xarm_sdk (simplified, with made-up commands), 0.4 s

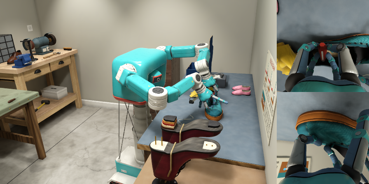R 537 -101 65, 51 28 -81, 17 90 41, 11, tips 0 -12 109, 96 0 109, 0 13 111, -95 0 110. L 510 39 84, 35 20 -92, 81 -56 18, 22, tips 0 17 122, 18 0 124, 0 -19 122, -19 0 121. Base. Camera 760 -1400 668, -45 81 -36, 88 46 -6
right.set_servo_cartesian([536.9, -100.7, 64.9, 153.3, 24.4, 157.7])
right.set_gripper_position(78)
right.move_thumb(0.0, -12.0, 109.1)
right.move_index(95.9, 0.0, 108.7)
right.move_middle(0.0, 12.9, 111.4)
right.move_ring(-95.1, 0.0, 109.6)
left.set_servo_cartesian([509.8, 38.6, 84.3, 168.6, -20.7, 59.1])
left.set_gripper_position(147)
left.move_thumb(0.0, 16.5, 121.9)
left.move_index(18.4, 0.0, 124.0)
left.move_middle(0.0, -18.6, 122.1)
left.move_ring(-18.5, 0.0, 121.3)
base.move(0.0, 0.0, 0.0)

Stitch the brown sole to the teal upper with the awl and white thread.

right.set_servo_cartesian([531.2, -103.6, 79.0, 153.3, 22.7, 155.4])
right.set_gripper_position(266)
right.move_thumb(0.0, -38.0, 121.1)
right.move_index(96.7, 0.0, 108.5)
right.move_middle(0.0, 14.9, 111.4)
right.move_ring(-96.9, 0.0, 108.5)
left.set_servo_cartesian([511.3, 38.7, 83.3, 169.0, -20.5, 58.9])
left.set_gripper_position(45)
left.move_thumb(0.0, 10.2, 119.0)
left.move_index(14.5, 0.0, 122.5)
left.move_middle(0.0, 12.0, 101.0)
left.move_ring(11.0, 0.0, 101.9)
